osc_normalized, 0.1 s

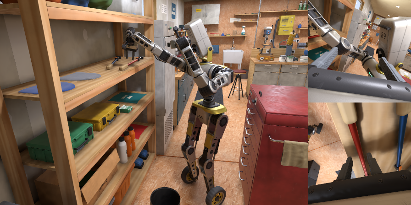R 504 -341 1326, -10 -40 -91, 76 -63 19, 38. L 334 60 1445, -48 -87 -7, -87 47 13, 110. Camera 1120 1172 1539, -45 -83 -34, -88 48 -2

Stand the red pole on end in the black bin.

[0.000, -0.022, -0.053, 0.000, 0.000, 0.000, 0.31, 0.000, 0.000, 0.000, 0.000, 0.000, 0.000, -1.00]
